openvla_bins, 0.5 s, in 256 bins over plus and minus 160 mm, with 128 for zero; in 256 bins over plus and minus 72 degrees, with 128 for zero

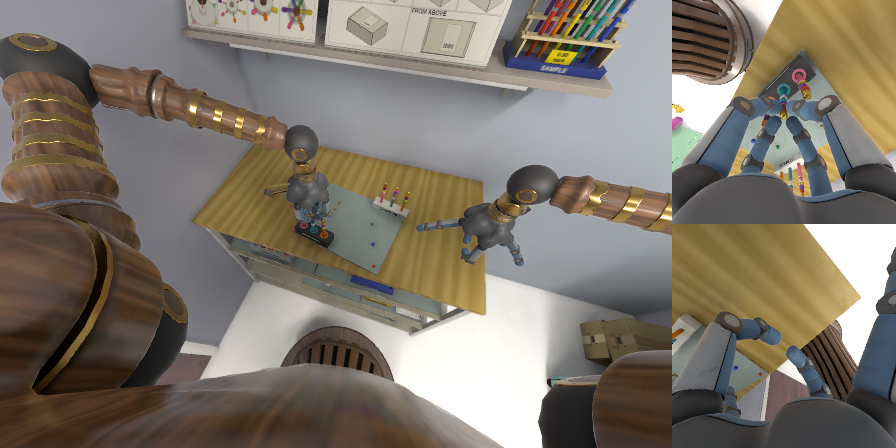R 403 72 700, 0 54 84, -40 77 -50, 18, tips 0 -19 163, 146 0 157, 0 19 163, -146 0 158. L -83 -35 758, -1 53 84, -88 -40 24, 18, tips 0 19 178, 18 0 179, 1 -18 179, -18 0 179. Base. Camera 1620, 0 -54 -84

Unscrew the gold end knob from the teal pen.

128 128 128 128 128 128 24 128 128 128 128 128 128 128 128 128 128 128 128 128 128 128 128 176 204 23 128 128 128 128 128 128 128 128 128 128 128 128 128 128 128
